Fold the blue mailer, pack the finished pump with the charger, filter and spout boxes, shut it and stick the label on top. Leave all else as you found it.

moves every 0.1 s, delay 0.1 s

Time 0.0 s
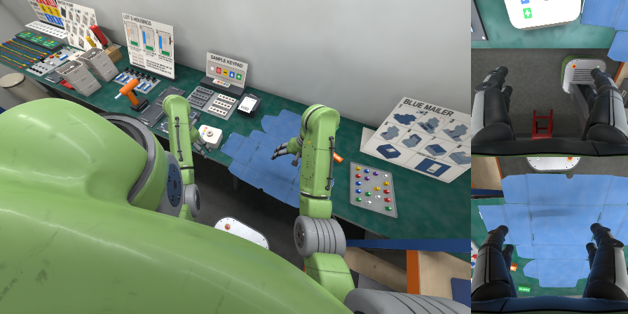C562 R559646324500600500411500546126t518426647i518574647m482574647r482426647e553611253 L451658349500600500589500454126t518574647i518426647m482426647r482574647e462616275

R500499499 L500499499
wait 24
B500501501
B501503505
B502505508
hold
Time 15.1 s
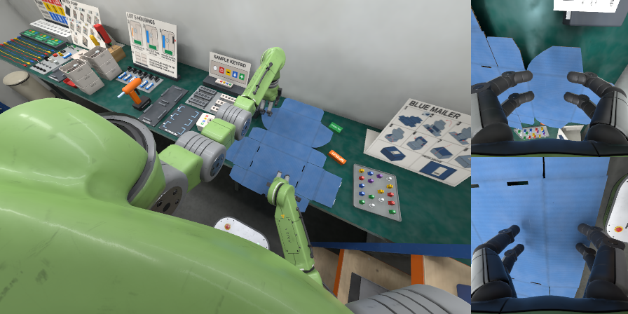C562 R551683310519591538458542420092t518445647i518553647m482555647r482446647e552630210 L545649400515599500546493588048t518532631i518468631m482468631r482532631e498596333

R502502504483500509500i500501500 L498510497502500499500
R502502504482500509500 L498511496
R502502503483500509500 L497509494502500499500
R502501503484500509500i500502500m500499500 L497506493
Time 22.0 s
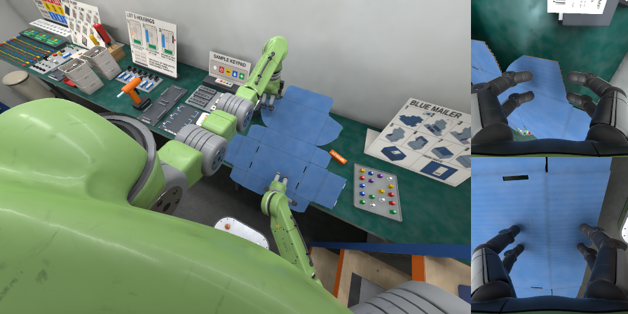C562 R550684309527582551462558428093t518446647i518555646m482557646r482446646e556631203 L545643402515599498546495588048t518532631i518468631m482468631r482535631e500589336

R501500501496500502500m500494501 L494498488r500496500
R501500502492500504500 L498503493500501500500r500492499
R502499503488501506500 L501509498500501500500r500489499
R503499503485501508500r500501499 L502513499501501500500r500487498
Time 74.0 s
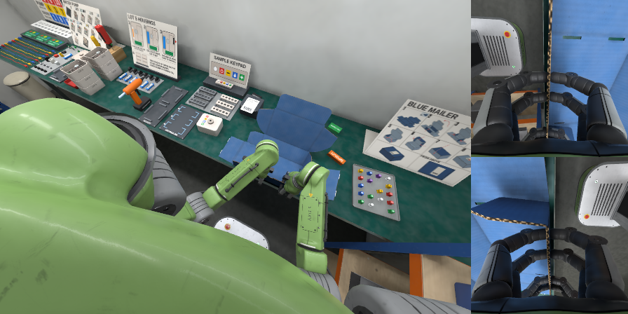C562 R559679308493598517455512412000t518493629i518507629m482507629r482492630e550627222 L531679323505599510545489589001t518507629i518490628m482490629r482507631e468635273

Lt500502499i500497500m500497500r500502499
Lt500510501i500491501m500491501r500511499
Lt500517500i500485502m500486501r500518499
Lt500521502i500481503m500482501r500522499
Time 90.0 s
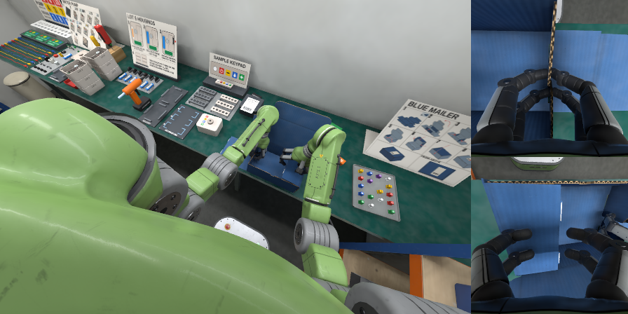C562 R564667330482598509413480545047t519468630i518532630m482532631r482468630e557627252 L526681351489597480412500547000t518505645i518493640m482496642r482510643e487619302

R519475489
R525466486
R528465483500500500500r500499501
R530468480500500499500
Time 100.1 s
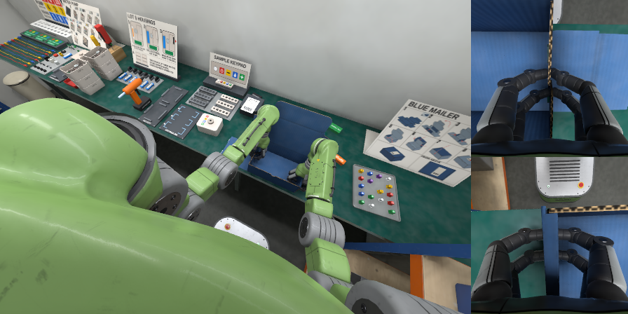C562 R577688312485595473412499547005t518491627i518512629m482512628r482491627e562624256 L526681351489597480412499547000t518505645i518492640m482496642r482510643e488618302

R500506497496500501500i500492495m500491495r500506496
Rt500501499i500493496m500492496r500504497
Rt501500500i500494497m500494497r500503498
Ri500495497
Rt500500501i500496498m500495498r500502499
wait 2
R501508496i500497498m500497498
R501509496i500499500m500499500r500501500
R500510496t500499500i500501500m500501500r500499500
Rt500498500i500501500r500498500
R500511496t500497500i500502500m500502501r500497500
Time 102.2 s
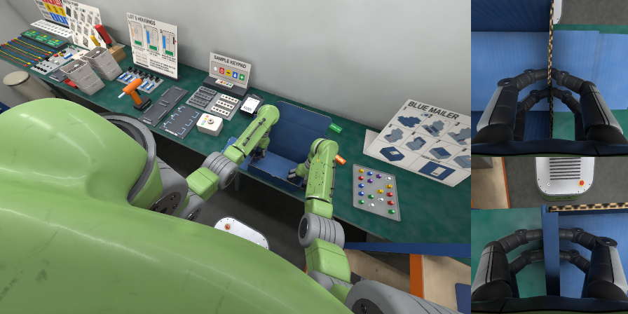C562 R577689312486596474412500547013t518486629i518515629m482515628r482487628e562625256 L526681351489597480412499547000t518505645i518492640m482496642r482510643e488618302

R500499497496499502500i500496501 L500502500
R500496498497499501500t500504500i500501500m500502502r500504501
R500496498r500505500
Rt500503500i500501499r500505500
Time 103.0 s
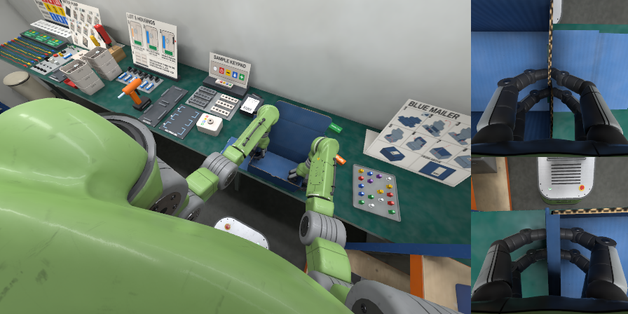C562 R577687311485594471411500546005t518493629i518514630m482515629r482494630e561623256 L526681351488597480412499547000t518505645i518492640m482496642r482510643e487618302

R500503500497500502500t500514490m500477485
R499504500497500502500
R500506500496500502500
R500508500495500502500m500478486r500524481
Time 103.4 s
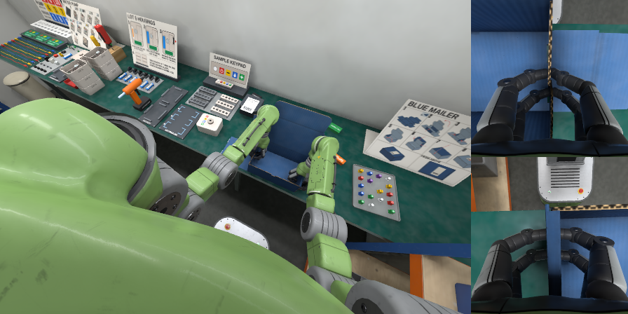C562 R577687312483593468411500546004t518493629i518513630m482514628r482493629e563622259 L526681351489597480412499547000t518505645i518492640m482496642r482510643e488618302

R500509500494500503500 L500502500
R500510500493500503500
R500511499
hold
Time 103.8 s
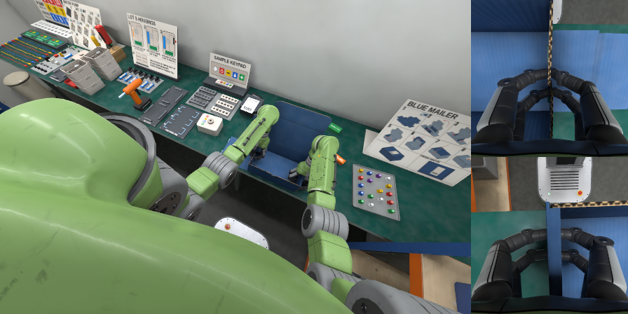C562 R577688313482592466411499546004t518493629i518513630m482514628r482493629e564621262 L527681352489597480412499547000t518505645i518492640m482496642r482510643e488618303

hold
Lm500514492r500485492
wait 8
Rt500507495i500486492m500487494r500513492 L500503500
R499512499493500503500t500501500i500499500m500499500r500501500 L499503499
Rt500499500i500501500m500501500r500500501
R499512498492499503500t500498500i500502500m500502500r500499500 L499504498
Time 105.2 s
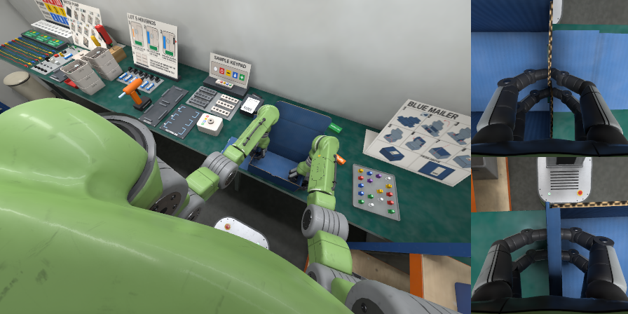C562 R577687313482592466411499546004t518493629i518513631m482514628r482493629e564621262 L527681352489597480411499547000t518505645i518492640m482496642r482510643e488618303

R498512497t500498500i500502500m500502500r500498500
R498512496t500498500i500502500m500502500 L498504497
Rr500498500
hold
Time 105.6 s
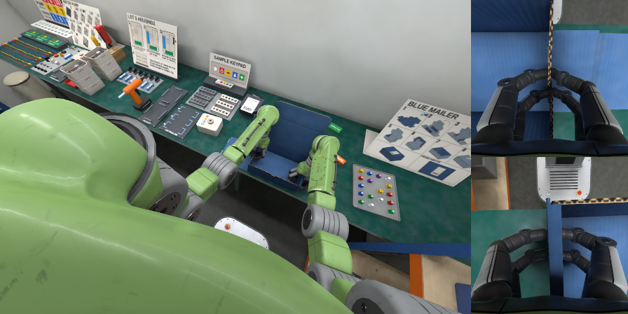C562 R577688312481592467411498546010t518490630i518516631m482517629r482491630e564621261 L526681351489597480411499547000t518505645i518492640m482496642r482510643e487618302

R497512495
Ri500498500
Rt500497500r500497500
Rm500499501r500496500
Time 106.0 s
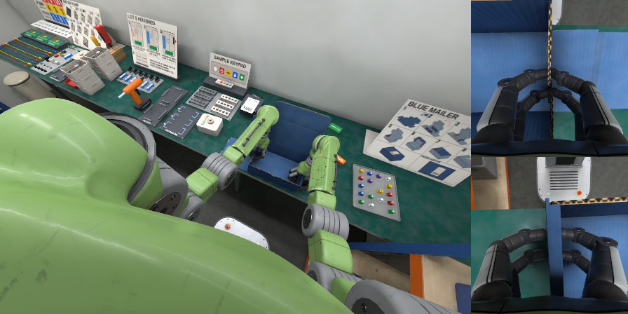C562 R577688313481592466411499546011t518490630i518517631m482518629r482490630e564621262 L526681351489597480411499547000t518505645i518492640m482496641r482510643e487618302

Rm500498501
Ri500498499m500497501
R497512494t500496500i500502499m500500501r500496500
R497509495495499501500t500493501i500505499m500504501r500494501
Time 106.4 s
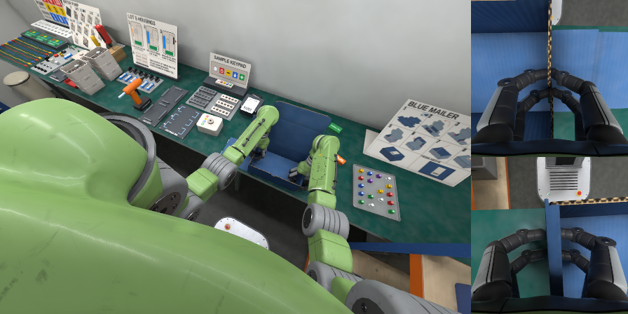C562 R577687313481592466411498546013t518487630i518515631m482516629r482486630e564621262 L526681351489597480411499547000t518505645i518492640m482496641r482510643e487618302

R497505495497499499500t500494501i500506499m500506501
R497501496499499498500i500503500m500506501
R496497497502500498500m500505501
R497493498503500497500m500501501r500499500
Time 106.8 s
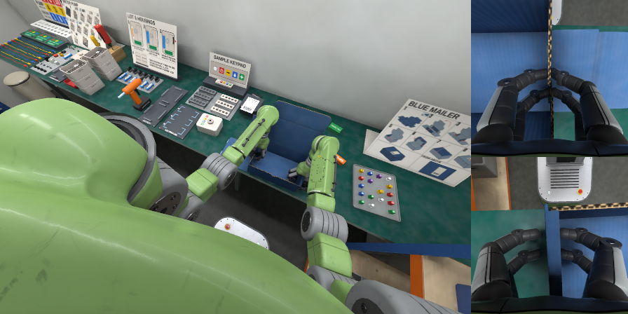C562 R576687311483593468411499546024t518480631i518520630m482521630r482481631e562622259 L525681350488597480412499547000t518505645i518492640m482496641r482510643e487618301

R499491500504499497500m500498500
R499495500
hold
hold
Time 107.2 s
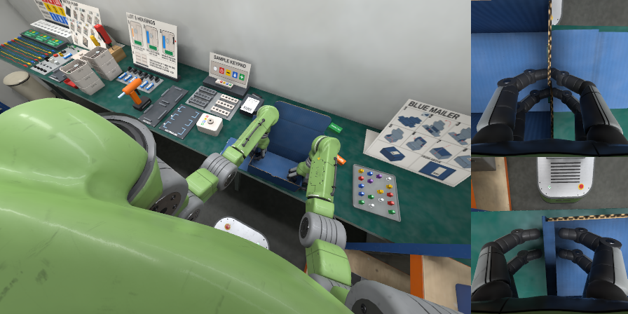C562 R576685312486595473411500545024t518480631i518520630m482521631r482480631e561623255 L526681350488597480412499547000t518505645i518492640m482496641r482510643e487618301

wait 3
R500500499
hold
R500500499
hold
hold
R503494505505500497500t500499500i500501500m500501500r500499500 Lt500490496i500510496m500507497r500492497
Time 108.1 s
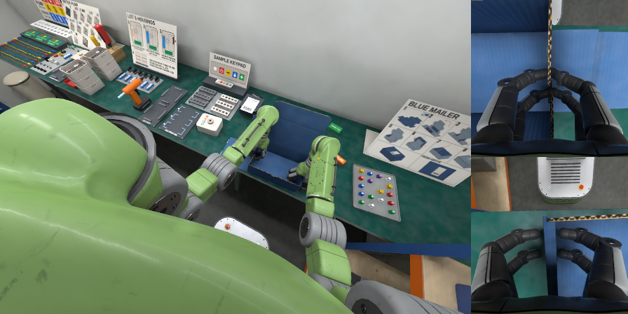C562 R576685311486595472411500545024t518480631i518520630m482520631r482480631e561623255 L526681350488597480412499547000t518505645i518492640m482496641r482510643e487618301

R505488512509499495500 Lt500501500i500501500m500501500r500499500
R505487515510498495500 Li500499500m500499500r500501500
R506489515508499496500 Lt500501501i500499500m500498500r500501500
R507493516503499499500 L499502500502500499500t500501501i500498500m500498500r500502500
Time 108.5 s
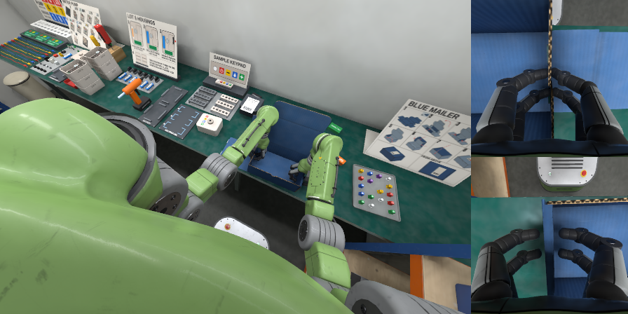C562 R579680317492598484410500544026t518479631i518521630m482521631r482479631e560623254 L525681350488597479412499547000t518507645i518491640m482495642r482512643e487618301

R508496516498499501500 L500499501505499497500t500504501i500497499m500497499r500502498
R505498510 L500498501506499497500t500530504i500488494m500487495r500510492
L500498501506499497500t500536502i500486492m500483492r500514487
L499497500506499497500t500531500i500484493m500481492r500519485
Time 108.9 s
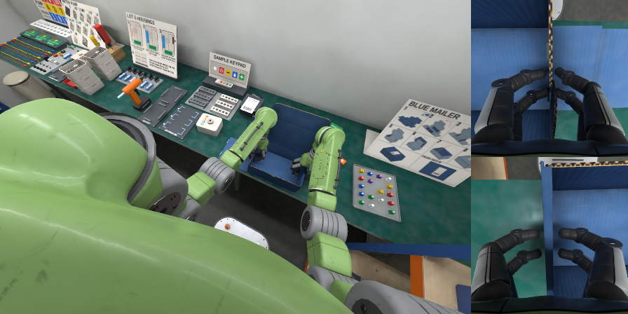C562 R581679322492598482410500543026t518479631i518521630m482521631r482479631e562621259 L525682350492599486411499546023t518524649i518485637m482488639r482517639e484621297

L499497500506500497500t500516498i500485496m500482495r500520487
L500498501506500497500t500506498m500488497r500514493
L500499501506499497500m500493498r500503502
L500499501506499497500t500499498i500498499r500497505
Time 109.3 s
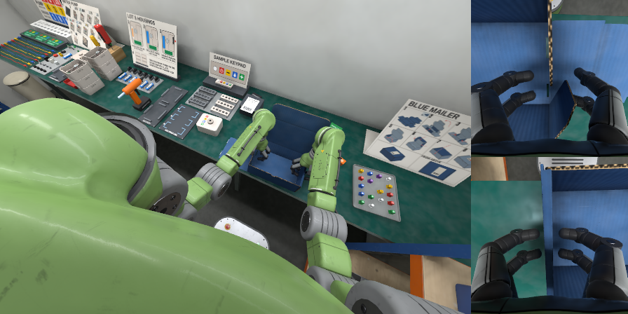C562 R581679322492598483410500543026t518479631i518521630m482521631r482479631e562621259 L526681352497600495411499545062t518547648i518469631m482469632r482537625e482623294

R500499499 L499498501505499497500t500499499r500495505
Lt500497500r500495503
Lt500496498
L500500499501500500500t500496496r500497501
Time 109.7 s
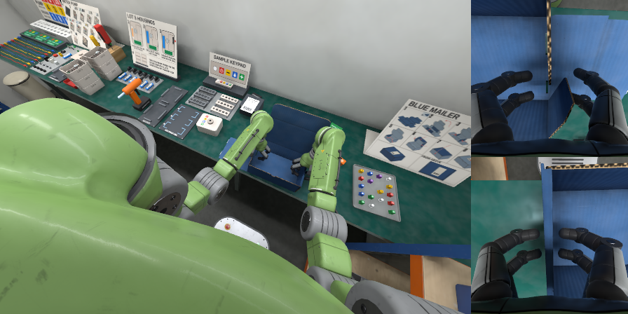C562 R581679322492598483410500543026t518479631i518521630m482521631r482479631e562621259 L526680352500600500410500544061t518545647i518468631m482468631r482533631e479625290

Lt500498496
Lt500496494
Lt500495494
Lt500494493
L500499498t500495494
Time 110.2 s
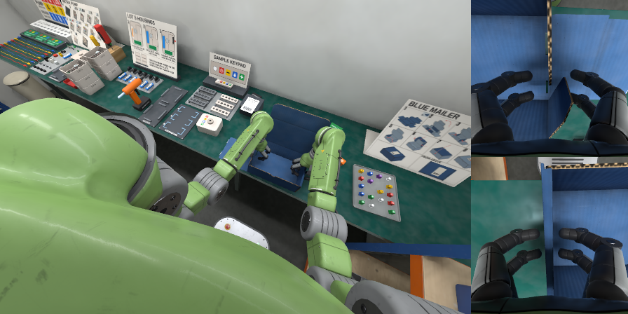C562 R581679322492598483410500543026t518479631i518521630m482521631r482479631e562621259 L526680352500600501410500544054t518538638i518468631m482468631r482531631e479625290

L500498497t500496495r500500499
Lt500497496
hold
Lt500499498
hold
Rt500504500i500496500m500496500r500504500
Rt500505500i500495500m500495500r500505500
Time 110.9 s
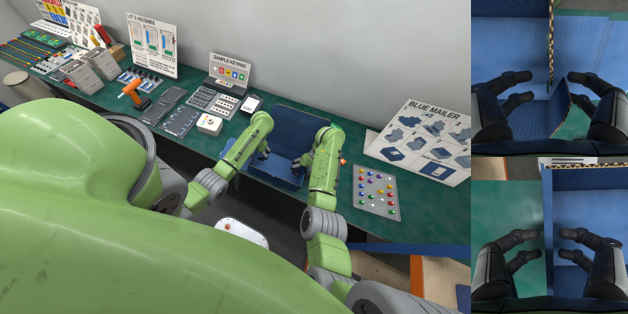C562 R581679322492598483410500543026t518479631i518521630m482521631r482479631e562621259 L526680352500600501410500544048t518532631i518468631m482468631r482531631e479625290

Rt500505500m500495500r500505500 Lr500501500
Rt500503500i500495500m500495500r500506500
Rt500502500i500495500m500495500r500505500
Rt500502500i500495500m500495500r500505500
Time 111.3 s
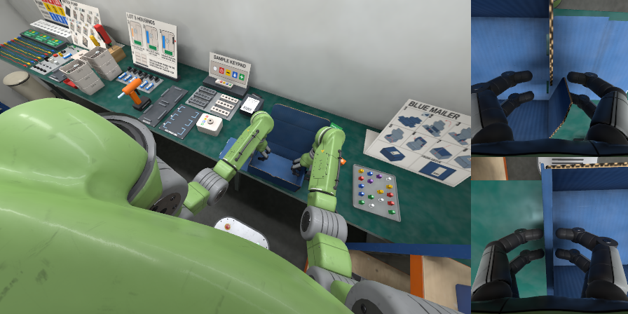C562 R581679322492598483410500543016t518484631i518516630m482516631r482484631e562621259 L526680352500600501410500544048t518532631i518468631m482468631r482532631e479625290

Rt500503500i500495500m500495500r500506500
Rt500504500i500495500m500495500r500506500
Rt500504500i500501500m500500499r500500499
Rt500504500i500501500
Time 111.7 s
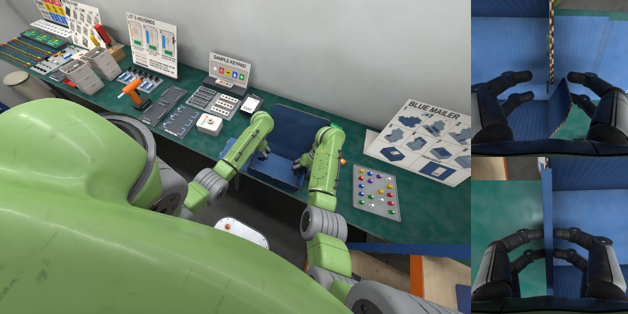C562 R581679322492598483410500543008t518488631i518511631m482511631r482489632e562621259 L526680352500600501410500544048t518532631i518468631m482468631r482532631e479625290

Rt500504497i500491495m500491495r500510494
Rt500510492i500480488m500480488r500520487
Rt500515487i500473479m500473480r500527480
Rt500515488i500474480m500474480r500527480
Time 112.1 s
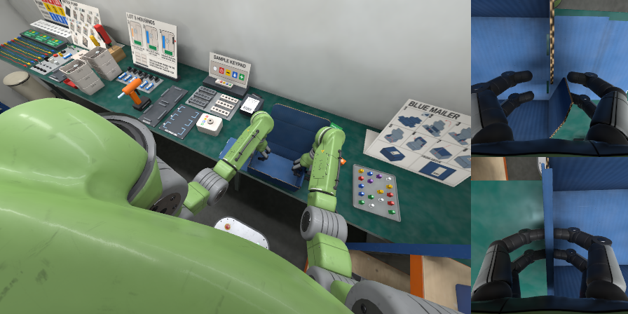C562 R581679322492598483410500543004t518490630i518510630m482510630r482490630e562621259 L526680352500600501410500544048t518532631i518468631m482468631r482532631e479625290

hold
Rm500474481
hold
hold
R499503499 L510497500501500500500
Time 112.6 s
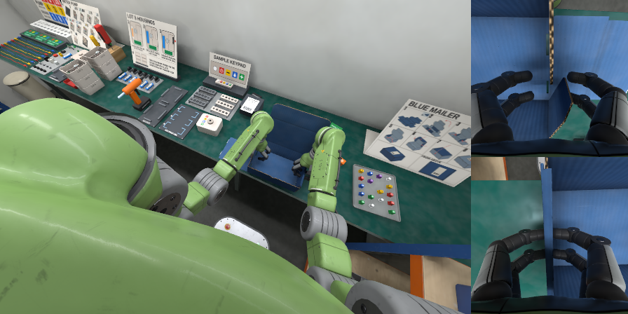C562 R581679322492598483410500543004t518490630i518510630m482510630r482490630e562621259 L526680352500600501410500544048t518532631i518468631m482468631r482532631e479625290

R499506500500499500500 L521495500502499499500
R500506499 L529496496503499498500r500499500
R500506499 L532499492503500498500
L534500493504500498500
